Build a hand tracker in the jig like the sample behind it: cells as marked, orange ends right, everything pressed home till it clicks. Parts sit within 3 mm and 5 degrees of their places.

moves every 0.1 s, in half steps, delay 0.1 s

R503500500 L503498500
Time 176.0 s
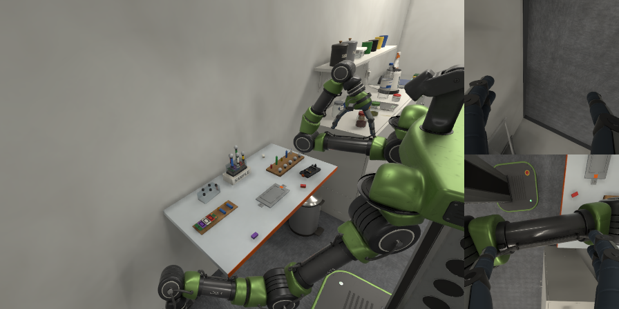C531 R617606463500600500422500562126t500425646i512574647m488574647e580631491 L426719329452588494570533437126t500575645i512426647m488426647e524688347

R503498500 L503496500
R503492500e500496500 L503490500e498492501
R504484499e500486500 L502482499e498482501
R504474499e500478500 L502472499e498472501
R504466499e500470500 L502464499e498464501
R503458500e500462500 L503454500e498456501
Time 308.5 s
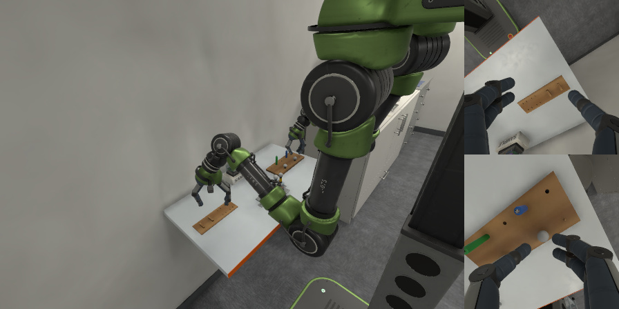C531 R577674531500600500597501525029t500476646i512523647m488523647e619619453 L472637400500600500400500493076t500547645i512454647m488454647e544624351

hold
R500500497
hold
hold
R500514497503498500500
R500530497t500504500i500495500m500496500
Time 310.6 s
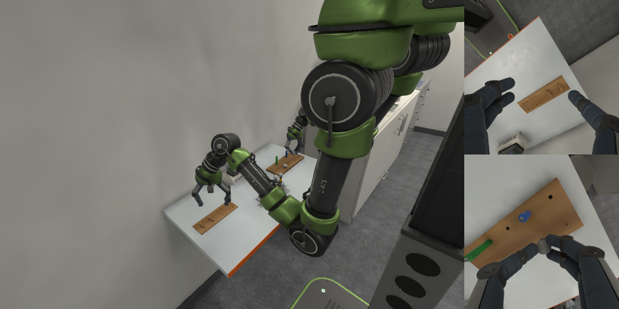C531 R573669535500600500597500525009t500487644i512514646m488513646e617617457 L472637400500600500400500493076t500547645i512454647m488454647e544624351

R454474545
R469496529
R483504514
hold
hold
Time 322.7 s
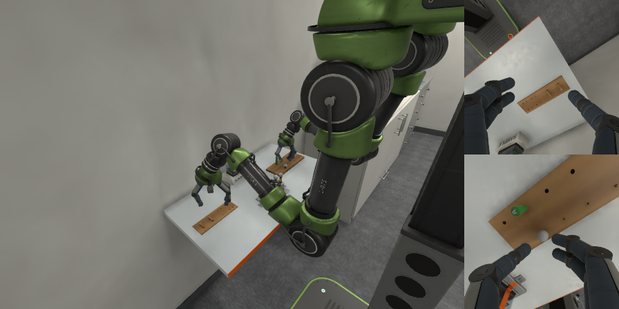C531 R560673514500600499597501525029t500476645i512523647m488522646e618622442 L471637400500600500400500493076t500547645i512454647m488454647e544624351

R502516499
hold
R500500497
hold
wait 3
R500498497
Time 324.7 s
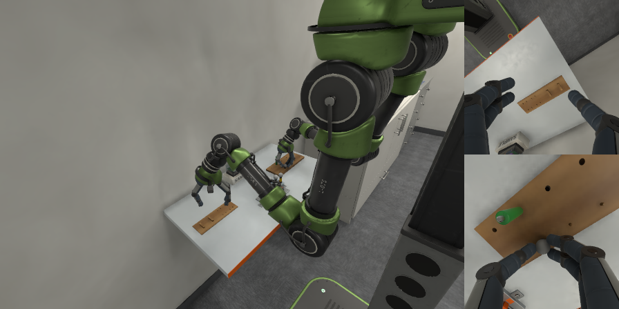C531 R559681514500600500597500524013t500484645i512515647m488514647e618622442 L471637400500600500400500493076t500547645i512454647m488454647e544624351

R500490497t500514494i500490496m500489496
R500476497m500491496
R500450500i500489496m500490497
R498422501
R484410516
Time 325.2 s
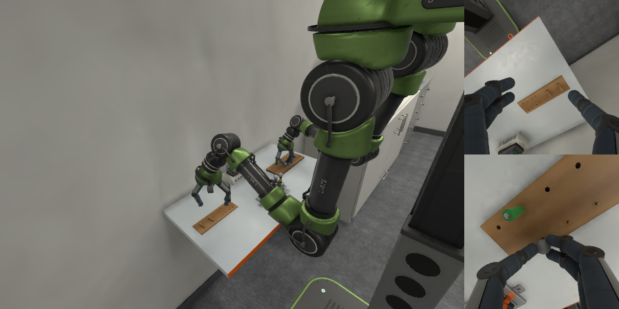C531 R559674514500600500597500524009t500487644i512514646m488513646e618622442 L471637400500600500400500493076t500547645i512454647m488454647e544624351

R459414542
R446438558499500498500t500511495i500490496m500491496
R446472558t500510496m500492497
R460496541i500491497
R478504521t500509496
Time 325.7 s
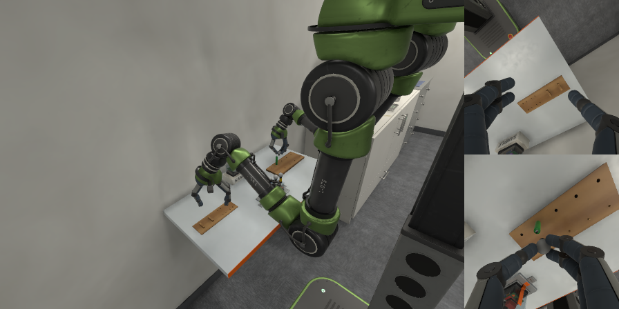C531 R550663523501600499597499524009t500486644i512514646m488513646e610618454 L471638400500600500400500493076t500547645i512454647m488454647e544624351

Rm500493497
hold
hold
hold
R499502498500498493500t500511496i500490496m500491497
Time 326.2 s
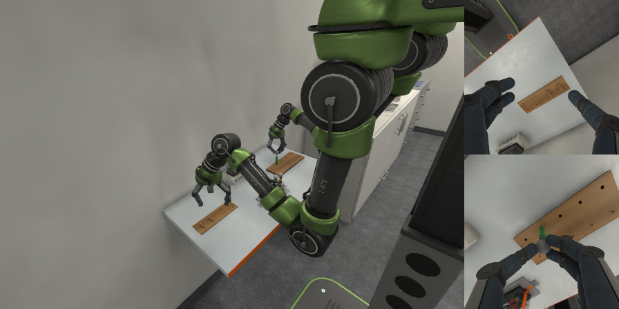C531 R549664524501600500597500524010t500486644i512514646m488513646e610617455 L472637400500600500400500493076t500547645i512454647m488454647e544624351

R499504498501498487500i500489496
R499504498501498487500
hold
R500504497
R502508499t500510497i500491497m500493497
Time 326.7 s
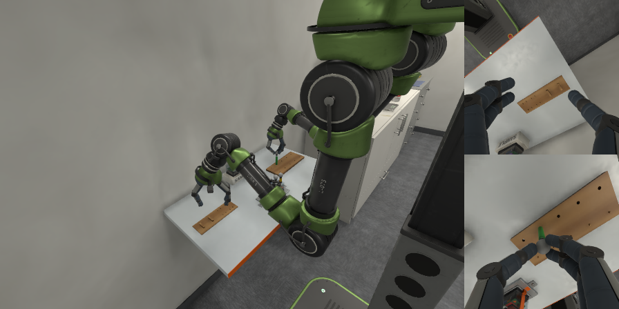C531 R549665524507600500597493525009t500486644i512514646m488512646e608616456 L471638400500600500400500493076t500547645i512454647m488454647e544624351

R502512499t500509497i500492497
R502512499
Rt500507497i500493497m500494498
Rm500495498
Rt500506498i500494498m500496498
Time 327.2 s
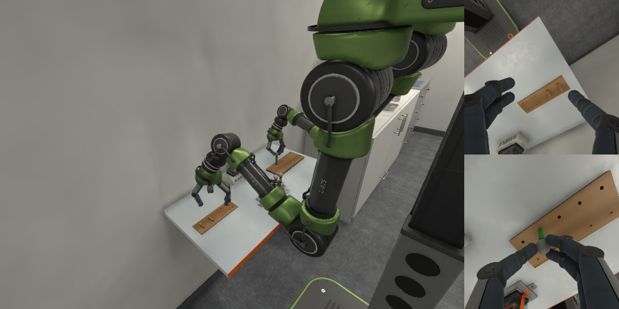C531 R549666524507600500597493525010t500486645i512514646m488513646e608616456 L471637400500600500400500493076t500547645i512454647m488454647e544624351

Rm500495498
Rt500508497i500492497m500494498
Rt500509497m500493498
R500504497t500515493i500486494m500488495
R500510497t500522489i500481491m500482492
R502516496i500480491
R503522498t500521489m500482492
R503522498
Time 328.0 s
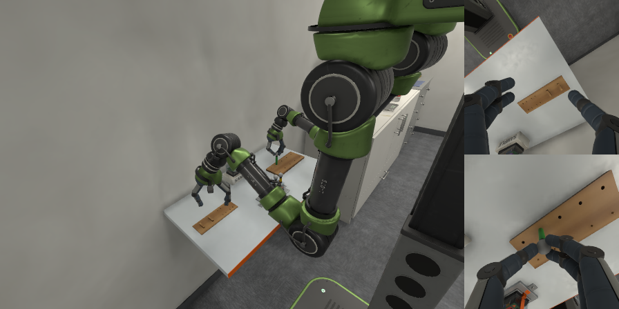C531 R549667524507600501597493525008t500488643i512514646m488512645e608616456 L472637400500600500400500493076t500547645i512454647m488454647e544624351

R503522498
hold
hold
R503488498
R503458493
R496444471
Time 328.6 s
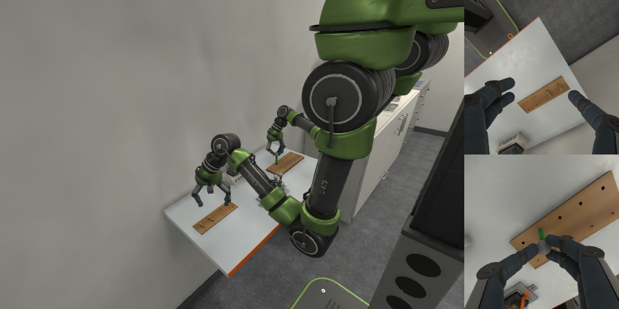C531 R549667524507600500597493525008t500488643i512514646m488512645e608616456 L471638400500600500400500493076t500547645i512454647m488454647e544624351

R487440441
R480448401
R473448377
R471448363498500501500
R467448361
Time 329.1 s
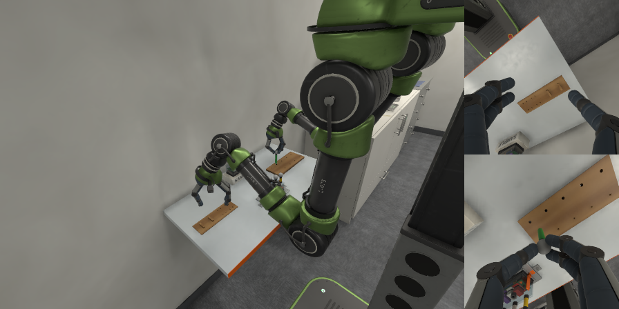C531 R545655509507600500597493525008t500488643i512514646m488512645e610620445 L472637400500600500400500493076t500547645i512454647m488454647e544624350

R466454357
R466462357
R468474360498500501500
R471484371
R478498398
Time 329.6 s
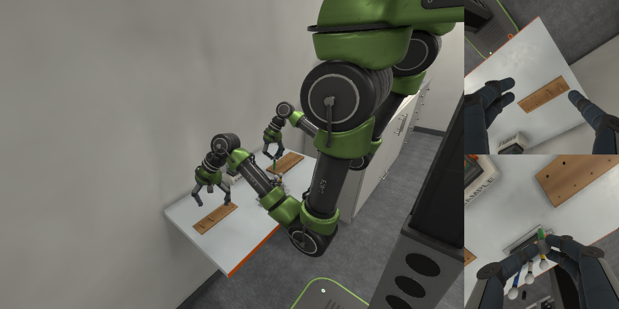C531 R538647479506600500597494525008t500488643i512514646m488512645e615623433 L471638400500600500400500493076t500547645i512454647m488454647e544624351

R486510429
R495512462
R498508484
R499502496498500501500
hold
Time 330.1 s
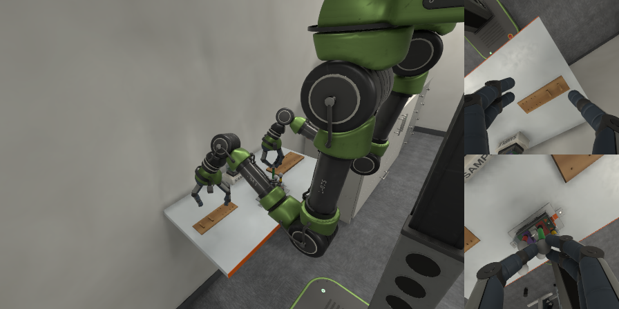C531 R535648468506600500597494525008t500488643i512514646m488512645e617623430 L471638400500600500400500493076t500547645i512454647m488454647e544624351

R502500499
hold
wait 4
R502502499503502498500
R500504497506502495500
R500506497
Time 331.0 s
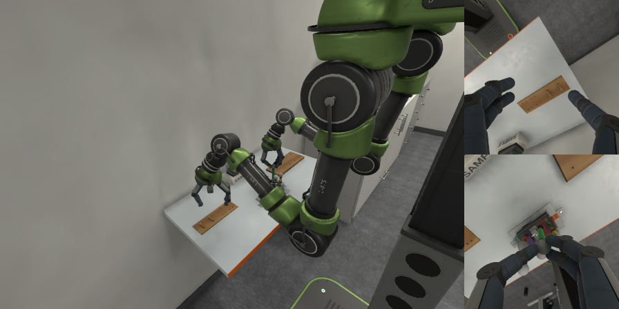C531 R535649468506600500597494525008t500488643i512514646m488512645e617623430 L471638400500600500400500493076t500547645i512454647m488454647e544624351

R500506497
R502506499502500499500
R503510500
R503512500
R502512499
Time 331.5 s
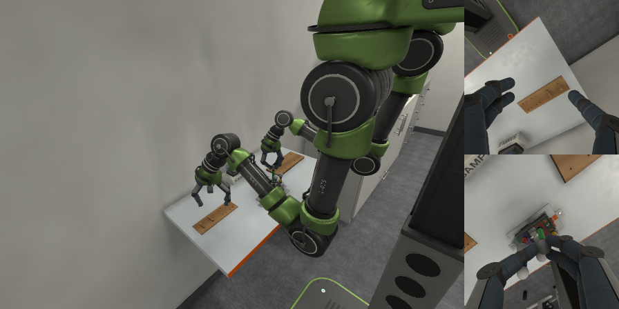C531 R535651468508600502597491524008t500488643i512514646m488512645e618623430 L471638400500600500400500493076t500547645i512454647m488454647e544624351

R502508499
hold
hold
R503512498
R502520499
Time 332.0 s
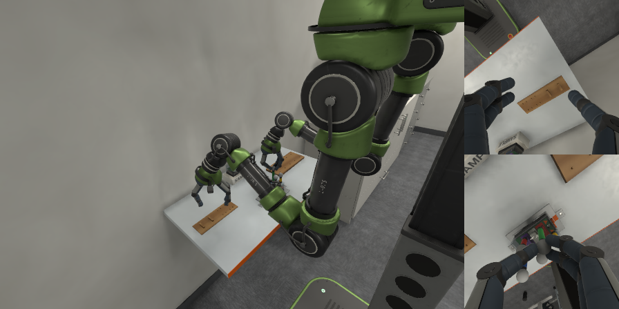C531 R535652468508600502597492524008t500488643i512514646m488512645e618623429 L471638400500600500400500493076t500547645i512454647m488454647e544624351

R504530499
R504534499
R504536499
hold
hold
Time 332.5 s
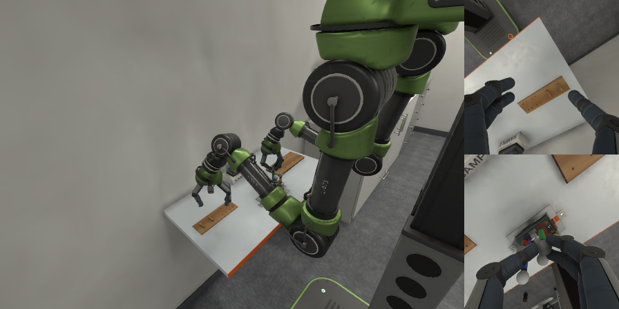C531 R535652468507600503597492524008t500488642i512514645m488513645e618623429 L472637400500600500400500493076t500547645i512454647m488454647e544624351

hold
R506520498t500511496i500490497m500490497
R506506498t500499500i500499500m500499500
R504500499t500498500i500501500m500501500
R504492499t500498500i500502500m500502500
R504476499t500497500i500504500m500504500
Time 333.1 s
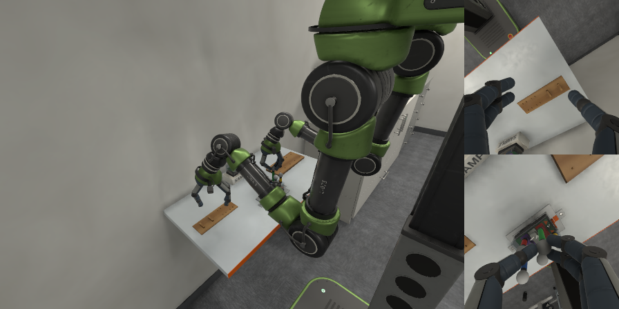C531 R535652468508600502597491524012t500486643i512516645m488514645e618624429 L471638400501600500400501493076t500547645i512454647m488454647e544624351

R506458498t500499500i500501500m500501500
R512454503t500490502i500509501m500511501
R521460512t500489502i500509501
R537474528498500501500t500490502i500508501m500509501
R554482540498500504500t500494501m500505501
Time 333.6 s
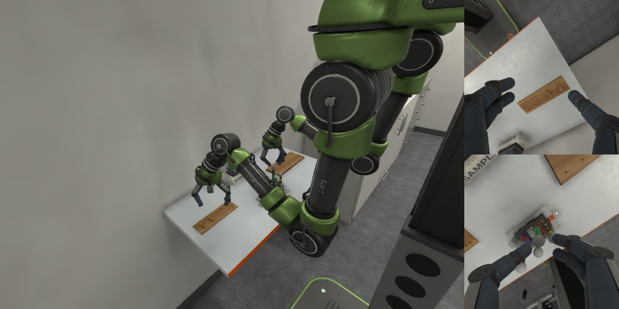C531 R538645470508600502597492524033t500475645i512525646m488525646e617623431 L471637400500600500400500493076t500547645i512454647m488454647e544624351

R572492552
R583496561499500506500i500502500
R588498565500500507500t500499500i500501500
R587500563499500508500
R580506556
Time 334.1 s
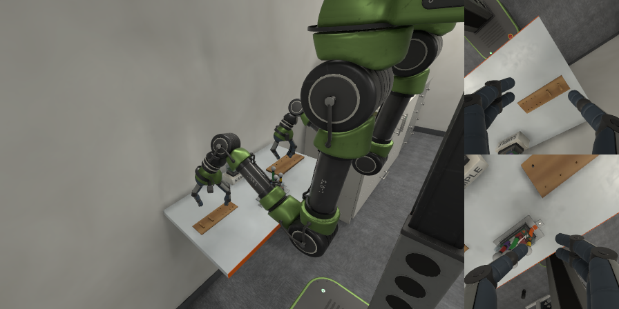C531 R554644482503600500597497524039t500472645i512528647m488527647e623624429 L471637400500600500400500493076t500547645i512454647m488454647e544624351

R569514549499500506500
R554528538
R539538526500500503500
R524540517
R516536508
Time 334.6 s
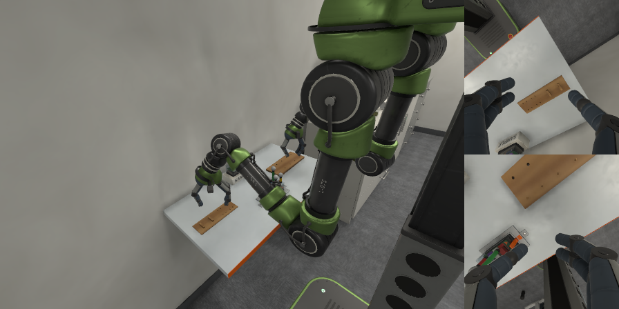C531 R564649490500600500597500524039t500471645i512528647m488528647e626624427 L471637400500600500400500493076t500547645i512454647m488454647e544624351

R510524503
R504514499
hold
hold
hold
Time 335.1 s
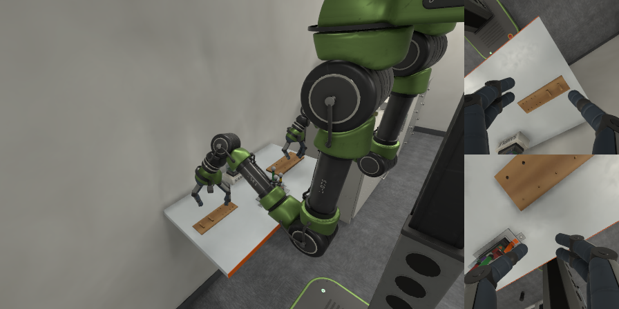C531 R565653491500600500597500524039t500471645i512528647m488528647e626624426 L471637400500600500400500493076t500547645i512454647m488454647e544624351

hold
hold
R500498500
hold
hold
R500498497
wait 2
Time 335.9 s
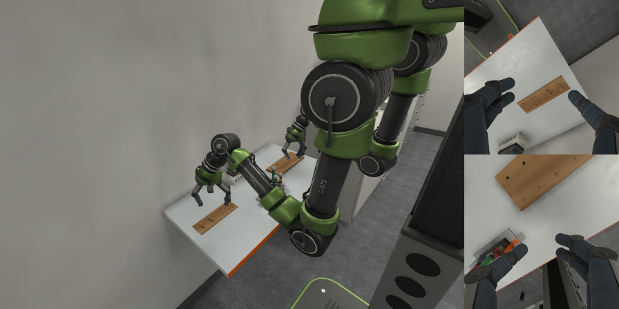C531 R565652491500600500597500524039t500471645i512528647m488528647e626624426 L471637400500600500400500493076t500547645i512454647m488454647e544624351

hold
hold
hold
hold
hold
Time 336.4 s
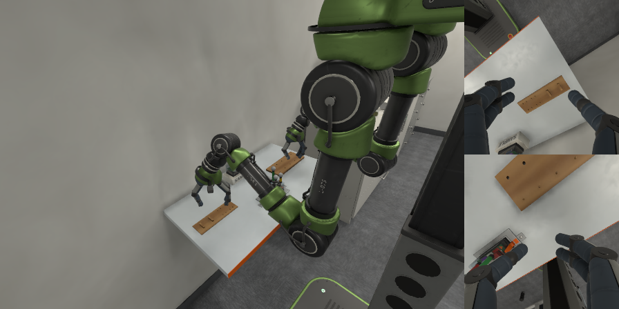C531 R565652491500600500597500524039t500471645i512528647m488528647e626624426 L471637400500600500400500493076t500547645i512454647m488454647e544624351

done
